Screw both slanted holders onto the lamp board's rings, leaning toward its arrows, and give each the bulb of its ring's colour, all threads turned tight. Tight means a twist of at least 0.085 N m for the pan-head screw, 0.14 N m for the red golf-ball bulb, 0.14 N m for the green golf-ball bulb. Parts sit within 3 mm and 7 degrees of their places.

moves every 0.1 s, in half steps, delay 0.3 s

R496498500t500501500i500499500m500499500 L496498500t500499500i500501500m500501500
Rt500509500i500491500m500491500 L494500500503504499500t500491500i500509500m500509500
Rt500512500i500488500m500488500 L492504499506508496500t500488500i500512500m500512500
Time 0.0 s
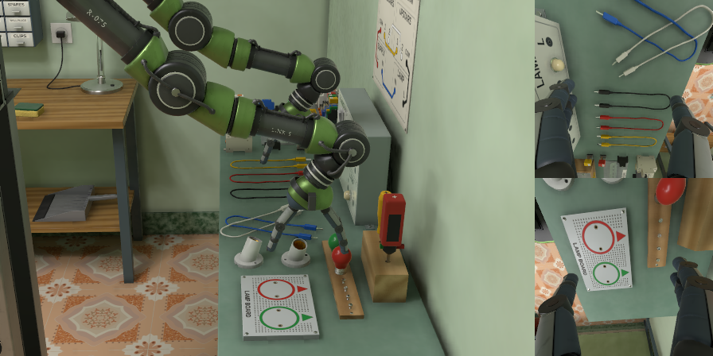C525 R519692579500600500600500504126t500425646i512574647m488574647e455606576 L514692689500600500400500496126t500575645i512426647m488426647e450606687

Rt500511499i500489499m500489499 L487512499512518492500t500489500i500511500m500511500
Rt500510499i500490499m500490499 L480516501518526488500t500489500i500511500m500511500
R496496509501496498500t500511500i500489500m500489500 L472518500523536485500t500489500i500511500m500511500
R497496525503488497500t500512500i500488500m500488500 L464516499528542483500t500489500i500511500m500511500
R496498550505478493500t500512500i500488500m500488500 L456510496531546482500t500489500i500511500m500511500
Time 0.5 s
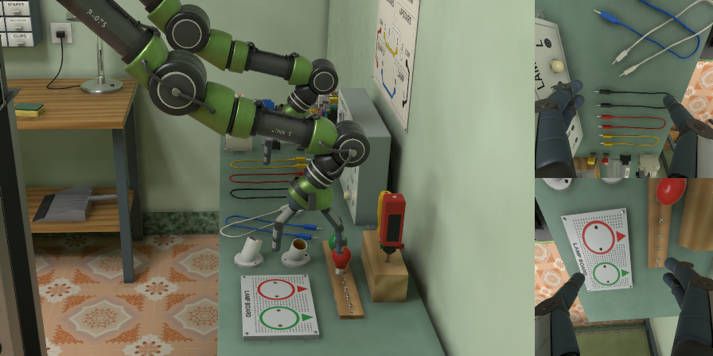C525 R519692579500600500600500504105t500438646i512560647m488560647e455606576 L513694690503600504400503502106t500562646i512439647m488439647e446610685

R493498573508468490500t500512500i500488500m500488500 L450504496532548483500t500489500i500511500m500511500
R487498594509456488500t500507500i500494500m500494500 L442496495532550484500t500489500i500511500m500511500
R482496609509446488500t500509500i500493500m500493500 L434490494531552486500t500497500i500502500m500502500
R471494613507440488500t500504500i500496500m500496500 L426482493532554489500t500486498i500511499m500511499
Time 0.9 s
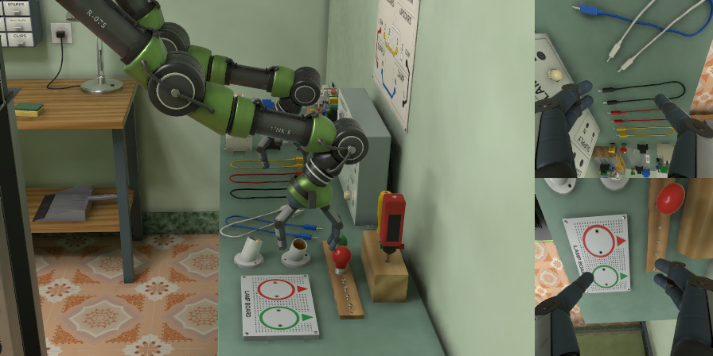C525 R519692585502600502599498513077t500452645i512546646m488546646e453608580 L508697690516597518405510529079t500549646i512452647m488452647e429622680

R462494610503436486500t500508500i500494500m500494500 L417478494531554493500t500498500i500502500m500502500
R450494601501436487500t500519496i500485498m500485498 L406474494529558496500t500486497i500512498m500512498
R443496592498436489500t500506499i500495499m500495499 L393474495528562500500t500502500i500499500m500499500
R433496585495436492500t500494500i500503500m500503500 L379476498528568506500i500499500m500499500
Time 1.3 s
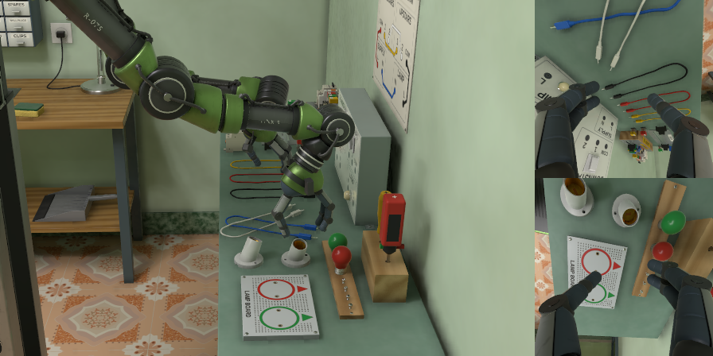C525 R516692603507599508590490543061t500461645i512539647m488539647e444614588 L497695689531591529420509559058t500537645i512462647m488462647e407630679

R424498580490436492500t500489502i500507501m500507501 L369482501525572512500
R416500579490436494500 L358494507522578521500
R408504578490436494500 L349506513516580530500
R401506578491436496500 L341516518513582539500
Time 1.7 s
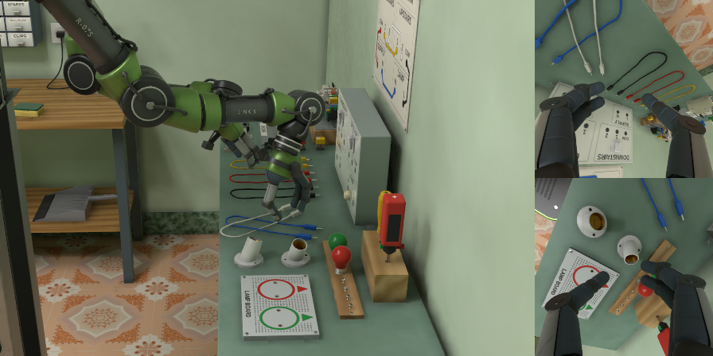C525 R506691620510599510565486574051t500466645i512534646m488534646e432620594 L478690688541586529448496585055t500536645i512464646m488464646e379633686

R396506576490438498500 L335524522508582546500
R391506571491438501500 L326526523502582550500
R388506568492438503500 L317524524497580552500
R385506565492440503500 L325516520495574547500
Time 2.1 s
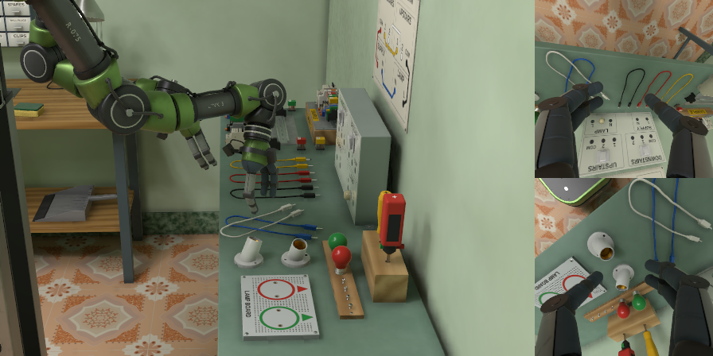C525 R490692633510599507531490594058t500462646i512537646m488537646e419625596 L452691690536591518496482598057t500538645i512464646m488464646e352626699

R384506560492440503500 L340506513493564540500
R380506555494440504500 L373498507492550531500
R381506548493440506500 L407492503494536521500
R388506540493444506500 L444492500495522513500
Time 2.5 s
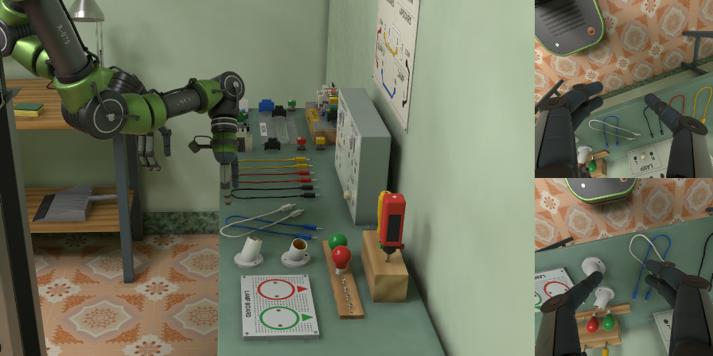C525 R471693646506600505495496600058t500462646i512537646m488537646e408628596 L421695694513599505546489588057t500538645i512464646m488464646e329611707

R400506530493450506500 L473496498
R421504521496460505500
R440502511498472506500
R463500507499482504500
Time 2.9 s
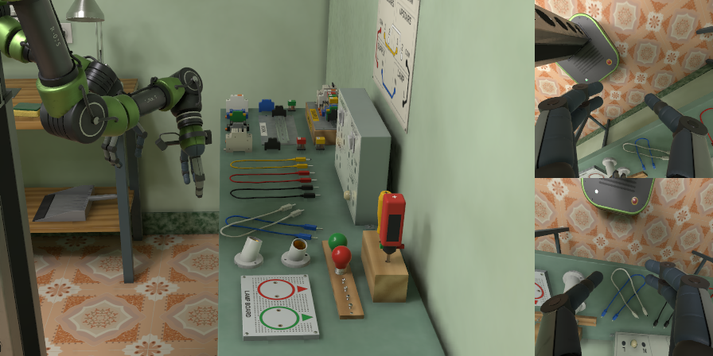C525 R450694654503600502460500592058t500462646i512537646m488537646e400630594 L405695695500600500564500576057t500538645i512464646m488464646e319603706

hold
hold
hold
hold
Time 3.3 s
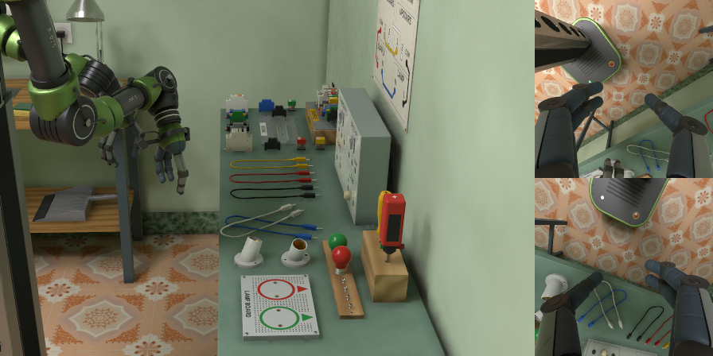C525 R440695657500600500445500584058t500462646i512537646m488537646e397631593 L404695695500600500565500576057t500538645i512464646m488464646e319603706

hold
L499498497
R500500496 L500498496
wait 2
R501498498
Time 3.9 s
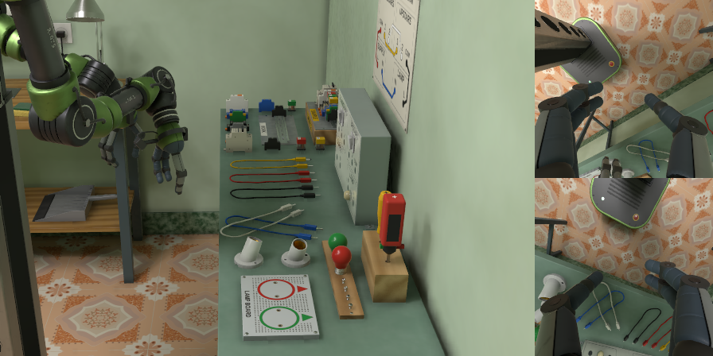C525 R440695657500600500445500583058t500462646i512537646m488537646e397631592 L404695695500600500565500576057t500538645i512464646m488464646e319603707

hold
hold
B501499500
B506495500
B516488501
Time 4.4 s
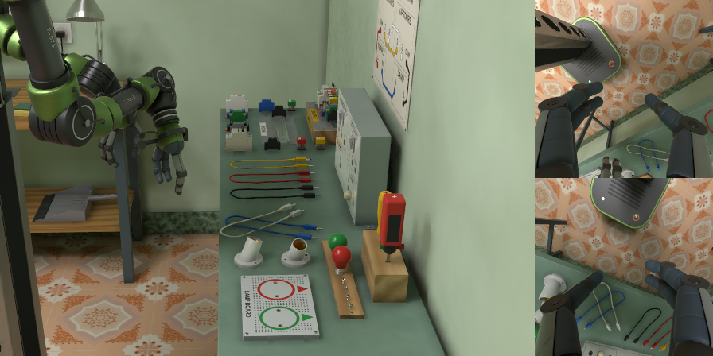C525 R440695657500600500445500583058t500462646i512537646m488537646e397631592 L404695694500600500565500576057t500538645i512464646m488464646e320603708

B526480502
B536473503
B543467503
B549463503
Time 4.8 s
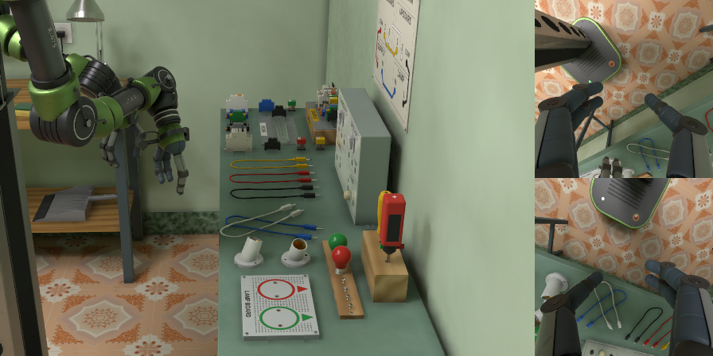C525 R443694654500600499445501583058t500462646i512537646m488537646e403631588 L407695692500600500565500576057t500538645i512464646m488464646e326603704

B550462503
B550462504
B548464504
B543467503
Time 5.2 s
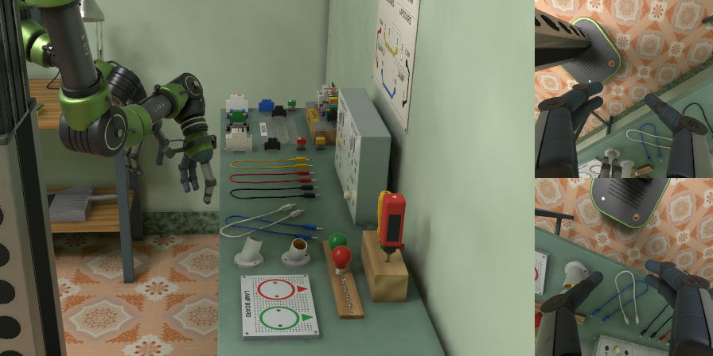C525 R464695640500600500444500583058t500462646i512537646m488537646e424631574 L428694678500600500564500577057t500538645i512464646m488464646e346603690

B536473502
B527479502
B518487501
B507494500
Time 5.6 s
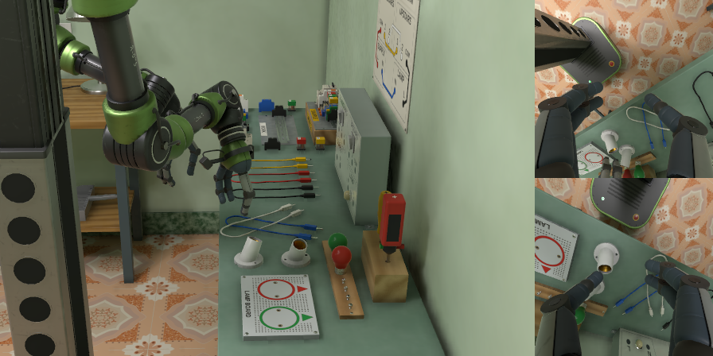C525 R484695627499600500443500582058t500462646i512537646m488537646e444631561 L448695664500600500563500578057t500538645i512464646m488464646e364603676

hold
hold
hold
hold
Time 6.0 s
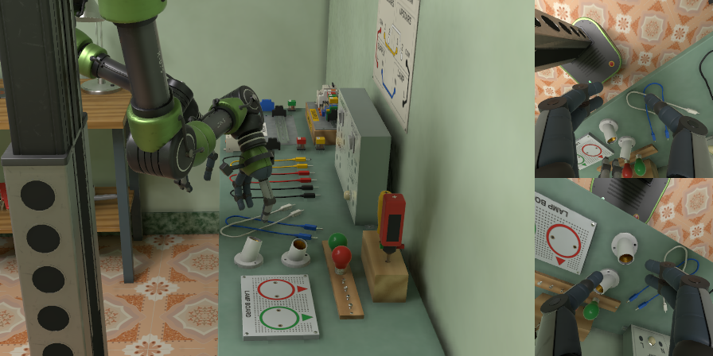C525 R491695623499600500443500582058t500462646i512537646m488537646e449631558 L455694660499600500563500578057t500538645i512464646m488464646e369603673

hold
hold
hold
hold
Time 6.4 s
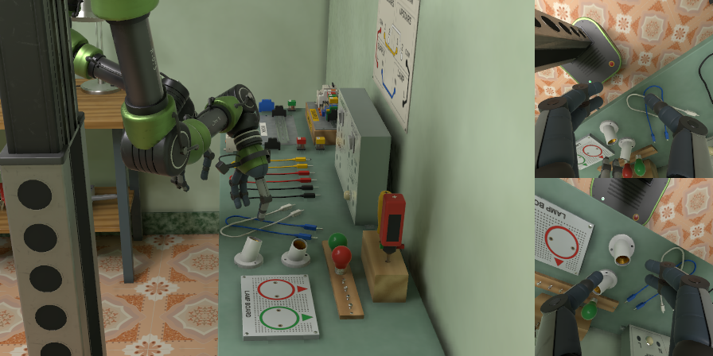C525 R490694624500600500443500582058t500462646i512537646m488537646e448631558 L453695661500600500563500578057t500538645i512464646m488464646e369603673

hold
hold
hold
hold
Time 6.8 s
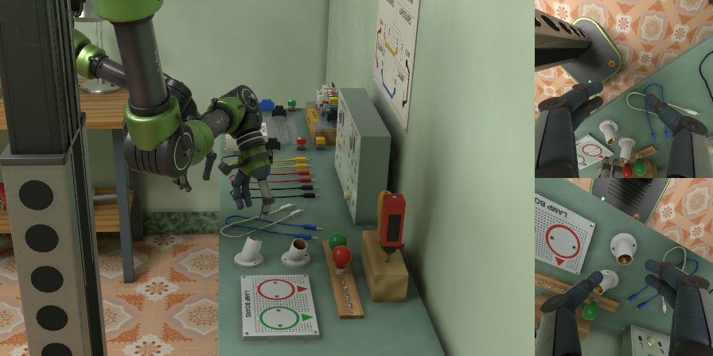C525 R490695623500600500443500582058t500462646i512537646m488537646e449631558 L454695660500600500563500578057t500538645i512464646m488464646e369603672

R501520496500498500500
R500542496500496500500
R500568496500494500500
R499578497
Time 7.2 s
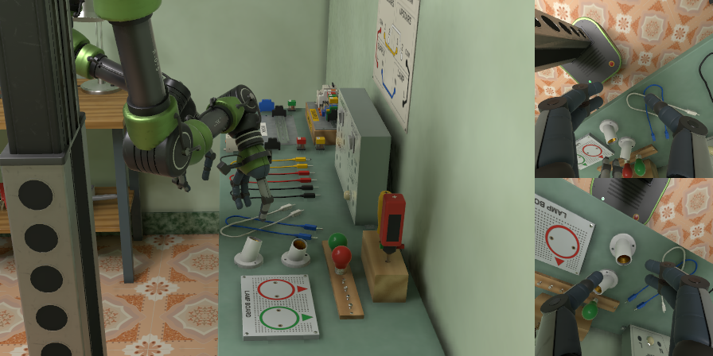C525 R490695624500600500443500582058t500462646i512537646m488537646e449631558 L454695660500600500563500578057t500538645i512464646m488464646e369603672

R499580497502494501500
R499572497503494499500
R499558497
R499544497501496498500
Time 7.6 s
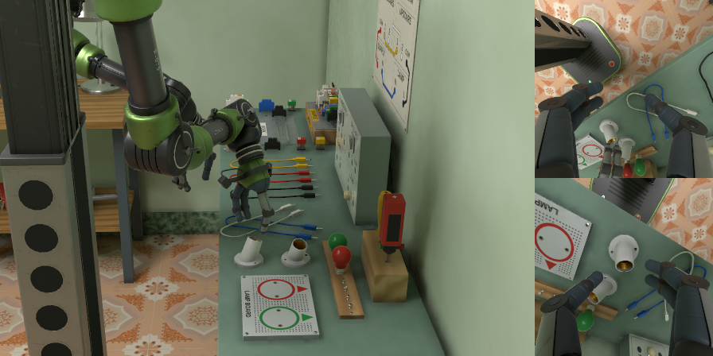C525 R490706623500600499441500580058t500462646i512537646m488537646e449630560 L454695660500600500563500578057t500538645i512464646m488464646e369603672

R499526497
hold
hold
hold
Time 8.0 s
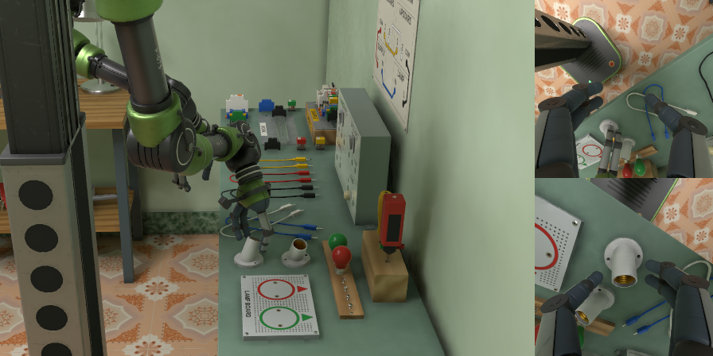C525 R490716623500600500438500579058t500462646i512537646m488537646e450630562 L454695660500600500563500578057t500538645i512464646m488464646e369603672

Rt500504500i500496500m500496500
Rt500505500i500495500m500495500
Rt500505500i500495500m500495500
Rt500505500i500495500m500495500
Rt500505500i500495500m500495500
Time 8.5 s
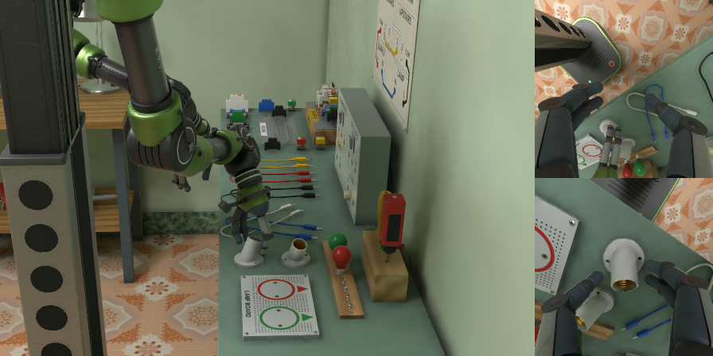C525 R490717623500600500438500578052t500465646i512534647m488534647e450630562 L454695660500600500563500578057t500538645i512464646m488464646e369603672

Rt500505500i500495500m500495500
Rt500505500i500495500m500495500
Rt500505500i500495500m500495500
Rt500505500i500495500m500495500
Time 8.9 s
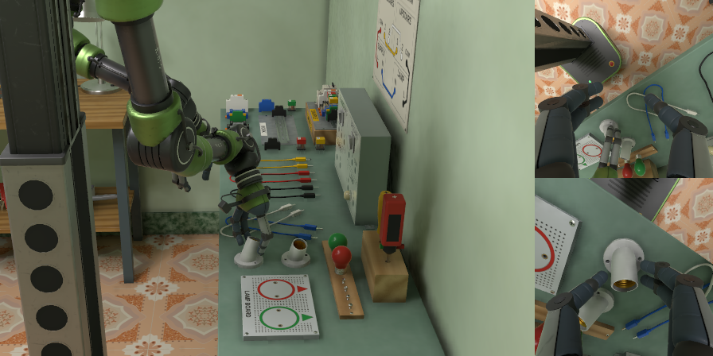C525 R490717623500600500438500578041t500470646i512529647m488529647e450630562 L454695660500600500563500578057t500538645i512464646m488464646e369603672

Rt500505500i500495500m500495500
Rt500503500i500495500m500495500
Rt500503499i500498499m500498499
Rt500507497i500496498m500496498
Rt500512496i500493498m500493498
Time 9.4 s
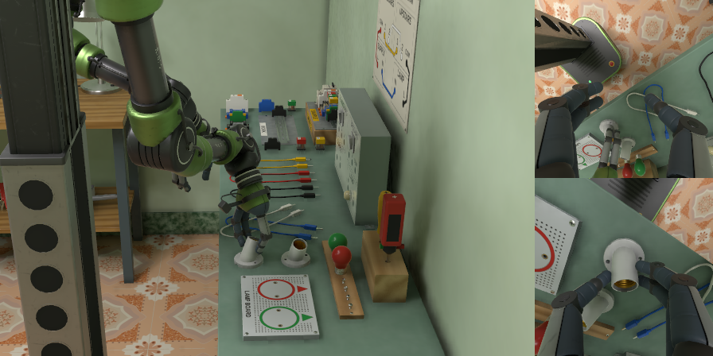C525 R490717623500600500438500578030t500475646i512523647m488523647e450630562 L454695660500600500563500578057t500538645i512464646m488464646e369603672

Ri500492498m500492498
hold
Ri500491498m500491498
hold
hold
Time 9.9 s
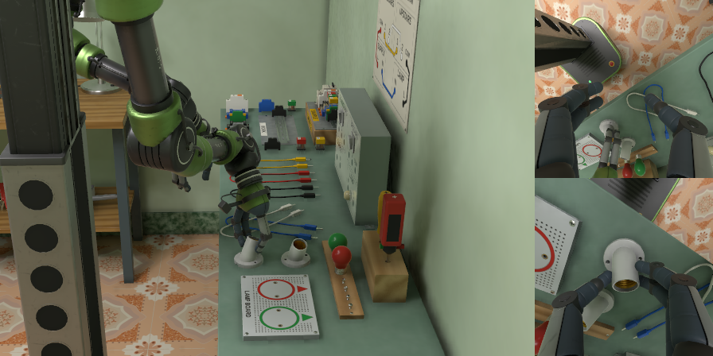C525 R490717623500600500438500578029t500477645i512523646m488523646e450630562 L454695660500600500563500578057t500538645i512464646m488464646e369603672

R501476498500502500500
R504454491500506500500 L504500495
R511448461500514500500 L525500484500506500500
R519460428499524502500 L552500471500510500500
R529478398499532502500 L582500454500516500500
R535490383500534500500 L604500442500520500500
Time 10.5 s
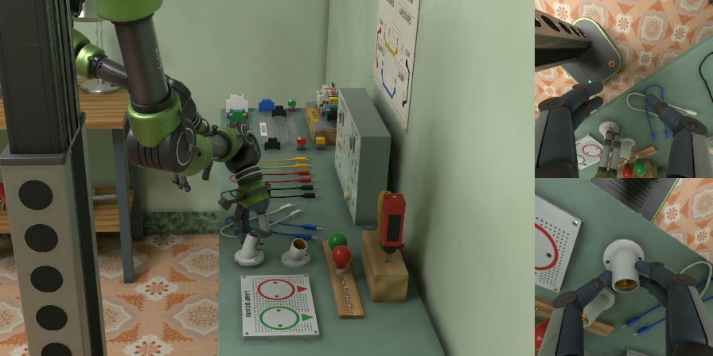C525 R490712622500600500440500580029t500477645i512523647m488523647e449631559 L454695660500600500563500578057t500538645i512464646m488464646e370604673

R537496377500534500500 L615502435500524500500
R535500376500534500500 L620502435500524500500
R535500376498534499500 L620500435500524500500
R534500374498534499500 L620500435500524500500
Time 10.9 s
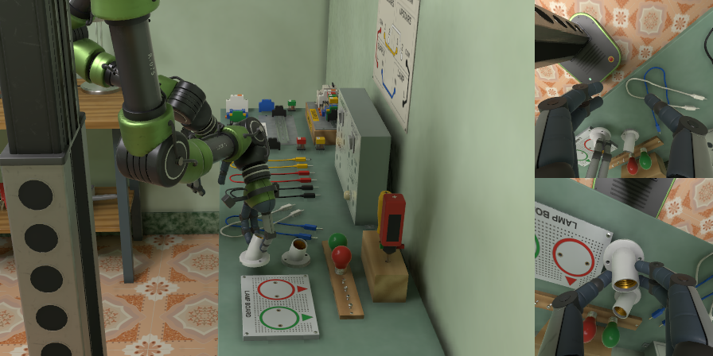C525 R495708605500600500455500589029t500477645i512523647m488523647e446633547 L469695653500600500570500571057t500538645i512464646m488464646e383615672

R535500376498534499500 L618500434501526498500
R534502378498532499500 L617502436501526498500
R532504388498530499500 L614500439501524498500
R526508401498528499500 L606500442500522500500
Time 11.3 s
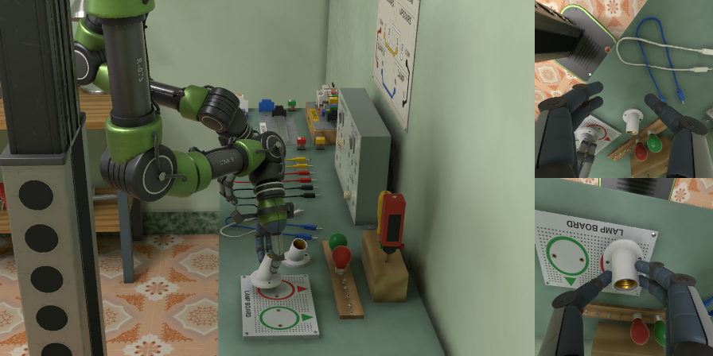C525 R502708584499600500475499597029t500477645i512523647m488523647e440633538 L490695641499600500580501560057t500538645i512464646m488464646e401626665

R518514432498522499500 L587500452498518499500
R508520462498514499500 L568500464498514499500
R503516486498508499500 L538498478
R499508497 L517498489
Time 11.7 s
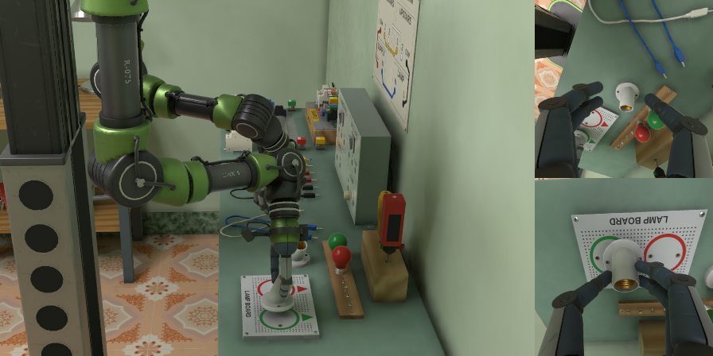C525 R507710565499600500493500600028t500477645i512523647m488523647e436633536 L510696631500600501588500547057t500538645i512464646m488464646e418631657

hold
hold
hold
hold
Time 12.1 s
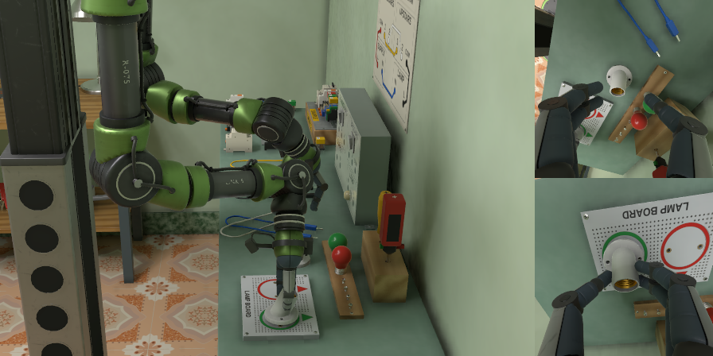C525 R508712561499600500498500600028t500477645i512523647m488523647e437633537 L517696627500600500590500543057t500538645i512464646m488464646e423632655

hold
L497498501
R497500501 L497498503
hold
hold
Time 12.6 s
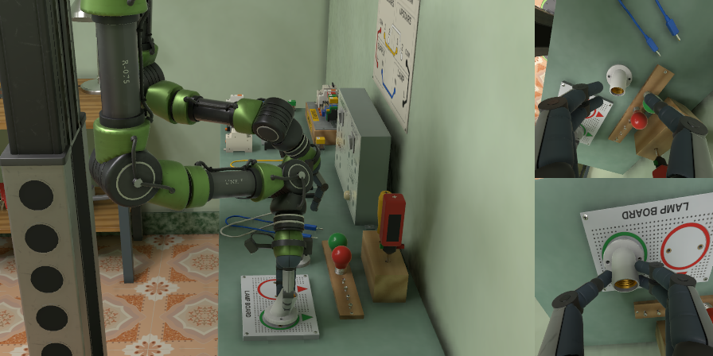C525 R508712561499600500498500600028t500477645i512523647m488523647e437633537 L517696627500600500590500543057t500538645i512464646m488464646e423632655

L498500499
L498500499
R500498500
R497500501
R496504500500498500500
R496508500
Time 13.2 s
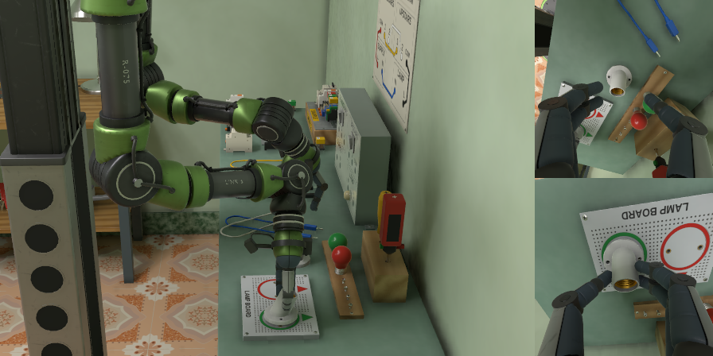C525 R508712562499600500498500600028t500477645i512523647m488523647e437633537 L517696627500600500590500543057t500538645i512464646m488464646e422632655

R496508500
R497506501501498498500
hold
hold
hold
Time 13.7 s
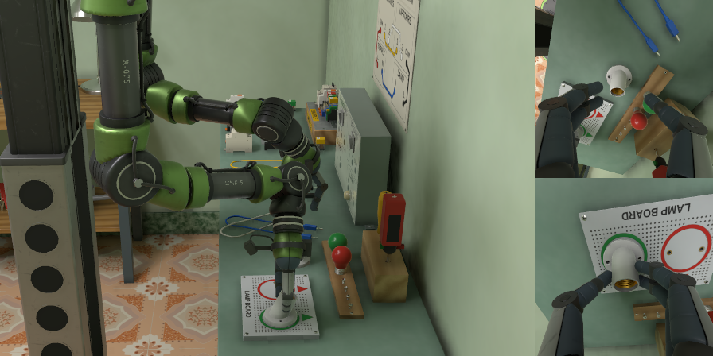C525 R508714562499600500497500600028t500477645i512523647m488523647e437633537 L516696627500600500590500543057t500538645i512464646m488464646e422632655

Rt500509497i500491497m500491497
hold
R496500499
hold
hold
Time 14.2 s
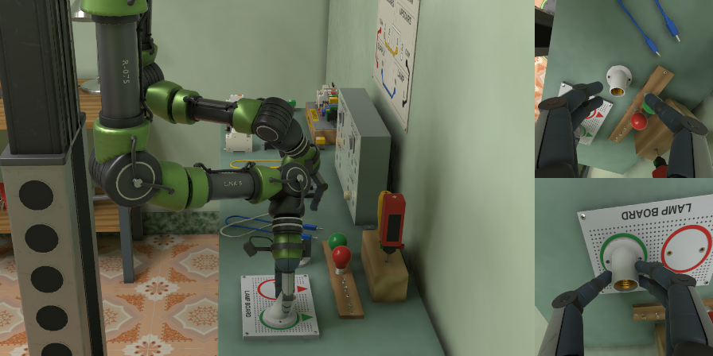C525 R508714562500600500496500600028t500477645i512523646m488523646e437633537 L516696627500600500590500543057t500538645i512464646m488464646e422632655

hold
hold
hold
R499498502
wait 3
R498500499t500507498i500494498m500494498
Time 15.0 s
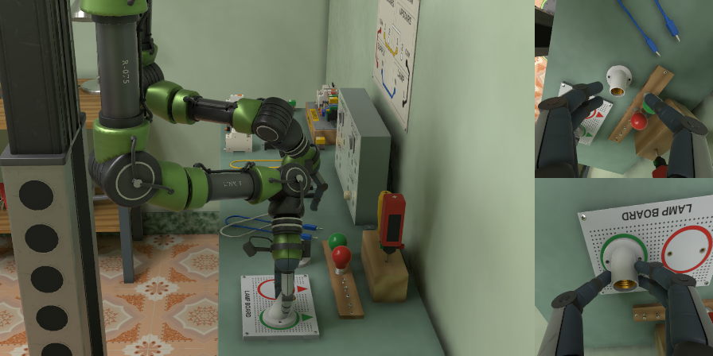C525 R508714562500600500496500600028t500477645i512522646m488522646e437633537 L516696627500600500590500543057t500538645i512464646m488464646e422632655

Rt500502500i500498500m500498500
Rt500499500i500501500m500501500
Rt500498500i500502500m500502500
Rt500497500i500503500m500503500
Rt500496500i500504500m500504500
